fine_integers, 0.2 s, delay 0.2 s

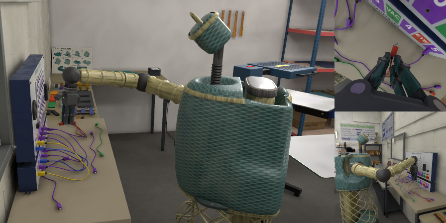R 770 -144 126, 8 8 -99, 70 -71 0, 12. Base. Camera 46 1353 694, 14 -95 -30, -99 -16 5
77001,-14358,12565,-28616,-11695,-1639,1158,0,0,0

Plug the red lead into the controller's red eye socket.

80393,-17164,7285,-30439,-6621,-1806,0,-4,0,-2
